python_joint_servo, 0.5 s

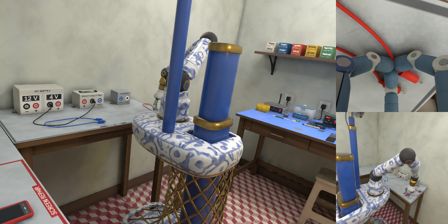R joints 84 49 59 125 -54 41 -154, 373 -185 4, 6 13 -99, -96 27 -2, 2, tips 0 -6 134, 8 6 134, -9 4 133. Torso joints 518. Base. Camera -668 797 417, 67 -69 -27, -69 -71 12
arm.servo_j([1.474, 0.849, 1.026, 2.181, -0.941, 0.711, -2.682])
arm.gripper.move(0.002)
arm.move_thumb(0.000, -0.006, 0.134)
arm.move_index(0.008, 0.006, 0.134)
arm.move_middle(-0.009, 0.004, 0.133)
torso.move(0.518)
base.move(0.000, 0.000, 0.000)

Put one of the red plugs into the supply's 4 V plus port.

arm.servo_j([1.490, 0.769, 1.133, 2.215, -0.848, 0.750, -2.660])
arm.gripper.move(0.000)
arm.move_thumb(0.000, -0.002, 0.130)
arm.move_index(0.003, 0.002, 0.130)
arm.move_middle(-0.004, 0.002, 0.130)
